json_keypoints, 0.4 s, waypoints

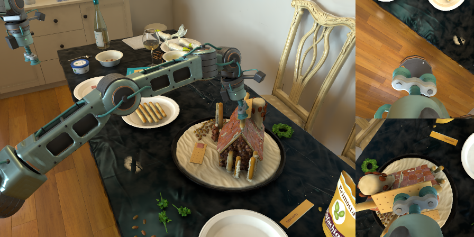R 612 -710 223, 3 -36 -93, -99 -10 1, 0. L 490 -22 357, 3 -8 -100, -43 -90 6, 40. Camera -232 -819 802, 75 30 -58, 35 -94 -2
{"right": {"points": [608.3, -666.9, 335.1, 621.7, -708.9, 223.1, 601.8, -710.9, 223.2]}, "left": {"points": [486.6, -11.7, 476.1, 477.2, -48.6, 358.4, 503.2, 5.3, 354.7]}}

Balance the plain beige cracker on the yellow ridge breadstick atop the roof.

{"right": {"points": [608.6, -666.8, 333.1, 621.9, -708.8, 221.1, 602.0, -710.8, 221.2]}, "left": {"points": [486.5, -12.0, 476.2, 477.1, -48.8, 358.5, 503.0, 5.1, 354.8]}}
